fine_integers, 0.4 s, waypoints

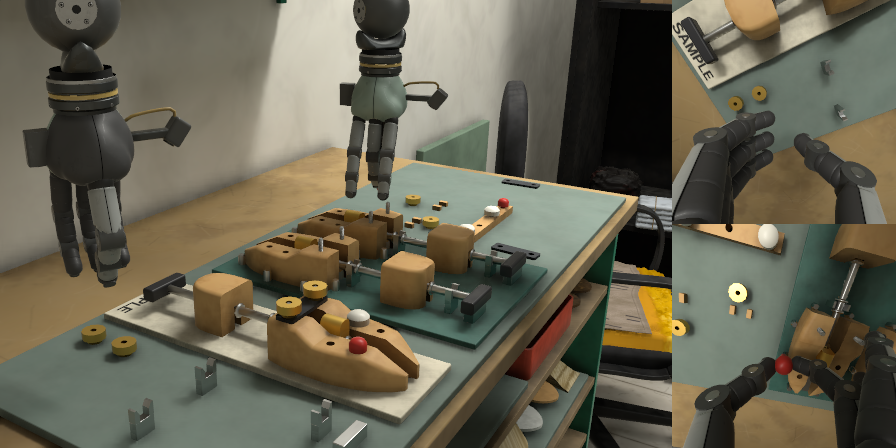R 576 -145 1008, -1 0 -100, -32 95 0, 13, tips 0 -16 144, 23 85 142, 0 14 146, -23 81 144. L 597 351 1039, 0 0 -100, -88 47 0, 20, tips 0 19 145, 23 -18 147, 0 -18 147, -23 -18 147. Base. Camera 52 790 1320, 51 -79 -34, -84 -54 1
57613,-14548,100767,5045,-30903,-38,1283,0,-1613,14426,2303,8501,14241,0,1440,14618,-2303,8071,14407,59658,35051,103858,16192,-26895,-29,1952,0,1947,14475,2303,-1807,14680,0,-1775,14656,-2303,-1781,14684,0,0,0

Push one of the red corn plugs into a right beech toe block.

62196,-10831,98448,90,-31405,-13,53,0,-822,14150,2303,8472,14260,0,165,14102,-2303,7943,14477,59660,35126,103823,16194,-26896,-29,1943,0,1917,14513,2303,-1817,14675,0,-1731,14693,-2303,-1790,14679,-3,-1,1
